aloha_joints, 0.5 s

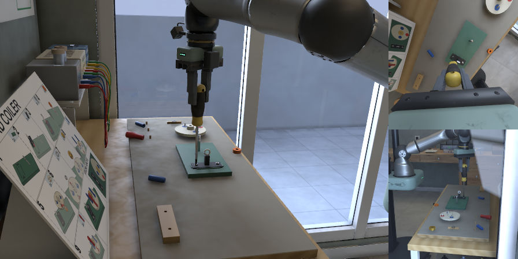R joints -14 68 -93 90 68 93 159, 508 -292 208, 0 0 -100, -83 -56 0, 31. Torso joints 463. Base. Camera 702 558 429, -20 -92 -32, -98 20 3
[-0.247, 1.178, -1.619, 1.562, 1.180, 1.616, 2.781, 0.28, 0.463, 0.000, 0.000, 0.000]

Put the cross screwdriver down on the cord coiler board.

[-0.245, 1.168, -1.620, 1.553, 1.170, 1.620, 2.760, 0.20, 0.463, 0.000, 0.000, 0.000]
